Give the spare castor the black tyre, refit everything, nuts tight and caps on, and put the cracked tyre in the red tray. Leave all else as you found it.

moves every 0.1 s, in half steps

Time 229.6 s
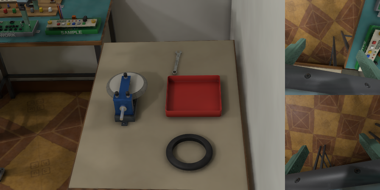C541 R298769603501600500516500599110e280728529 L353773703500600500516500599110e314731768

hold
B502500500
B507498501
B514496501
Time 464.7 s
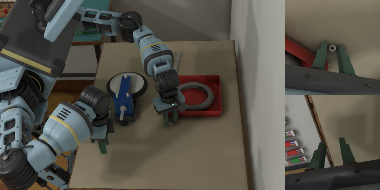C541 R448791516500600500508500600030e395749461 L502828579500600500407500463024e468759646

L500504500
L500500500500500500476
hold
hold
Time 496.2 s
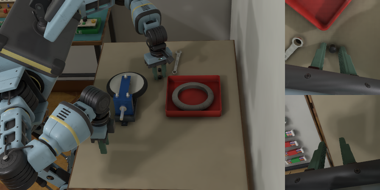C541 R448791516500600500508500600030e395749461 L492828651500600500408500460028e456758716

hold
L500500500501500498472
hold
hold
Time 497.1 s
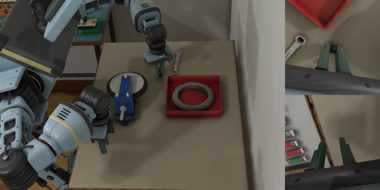C541 R448791516500600500508500600030e395749461 L492822651501600500408501460013e455756716

L497406495e496454505
L497404492e498452499
L492402485e502452491
L487404476e503456487
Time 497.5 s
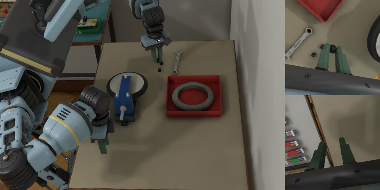C541 R448791516500600500508500600030e395749461 L491801648501600500408501460013e455746716

L480414459e511460475
L473430443e518460460
L464460425e524470450
L458486414e529484441
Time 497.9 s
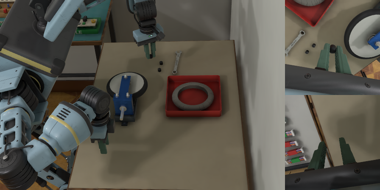C541 R448791516500600500508500600030e395748461 L484789634501600501408501460013e459738708

L455500411e529486435
L455500409
L455500409499500502500
L456500410
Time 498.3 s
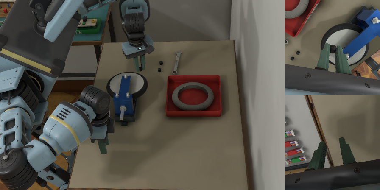C541 R448791516500600500508500600030e395748461 L474789614500600501408500460013e465735692

L455502411
L455502411
L458500414
L463500423e503490426
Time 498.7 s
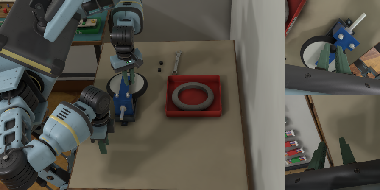C541 R448791516500600500508500600030e395748461 L464789595500600500408500460013e468734674

L478500455e499490455
L493500486
hold
hold
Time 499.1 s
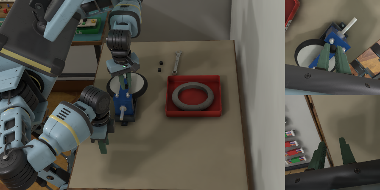C541 R448791516500600500508500600030e395748461 L463789591500600500408500460013e468733668

L500522503
L502544504
L502542504
L502528504
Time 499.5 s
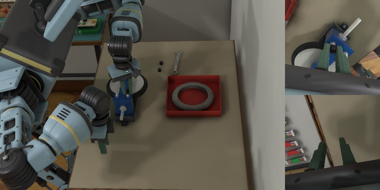C541 R448791516500600500508500600030e395748461 L463796592500600500408500460013e469736668

L500520500
L500520500
L500520500
L500526503
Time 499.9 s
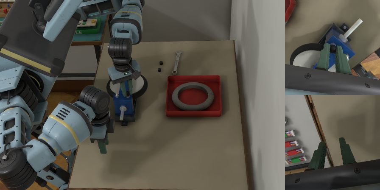C541 R448791516500600500508500600030e395748461 L463798592501600500408500460013e469738668

hold
hold
L500512503
L500500503
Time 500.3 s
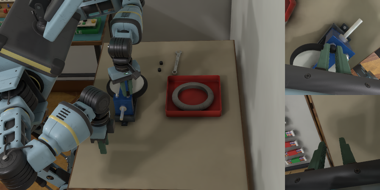C541 R448791516500600500508500600030e395748461 L463798592500600500408500460013e469738668

L500496503
hold
hold
L500496503500500500515
hold
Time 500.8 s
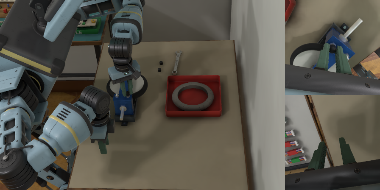C541 R448791516500600500508500600030e395748461 L463798592500600500408500460022e469738669

hold
hold
L503486508
L510458525
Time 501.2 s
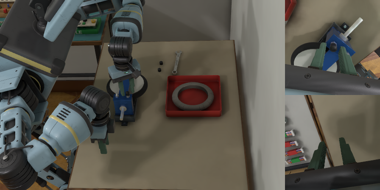C541 R448791516500600500508500600030e395748461 L463796593500600500408500460028e469737669

L520454551
L530474578
L539494593e485500592
L543500597e479502592
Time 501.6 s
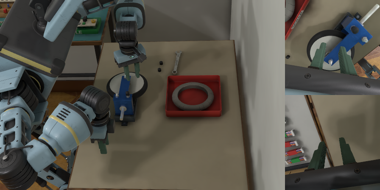C541 R448791516500600500508500600030e395749461 L470790608500600500408500460028e467735685

L540500598
L540500598
L539500596
L540500598
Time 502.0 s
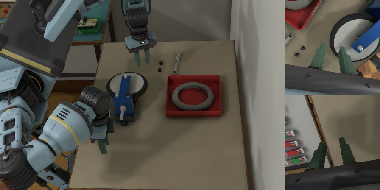C541 R448791516500600500508500600030e395749461 L478790630500600500408500460028e460738705

L540504598
L542510596e460514566
L538524591501500498500e462516557
L535544582e467526548
